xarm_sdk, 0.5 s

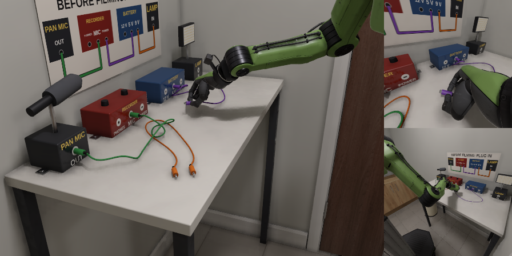R 442 -458 28, 51 12 -85, 23 -97 0, 0, tips 18 36 106, 19 58 107, 7 45 63, -10 43 56. Base. Camera 451 581 419, -1 -91 -41, -100 2 -2
arm.set_servo_cartesian([442.3, -457.5, 28.4, -180.0, -31.7, 13.1])
arm.set_gripper_position(1)
arm.move_thumb(18.1, 36.4, 105.6)
arm.move_index(18.8, 58.4, 107.1)
arm.move_middle(6.6, 44.7, 62.8)
arm.move_ring(-10.0, 42.8, 55.7)
base.move(0.0, 0.0, 0.0)

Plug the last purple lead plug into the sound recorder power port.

arm.set_servo_cartesian([509.4, -429.6, 29.8, -161.9, -30.7, -22.7])
arm.set_gripper_position(0)
arm.move_thumb(18.0, 40.2, 104.6)
arm.move_index(19.4, 55.2, 105.7)
arm.move_middle(6.6, 44.7, 63.2)
arm.move_ring(-10.0, 42.8, 56.7)
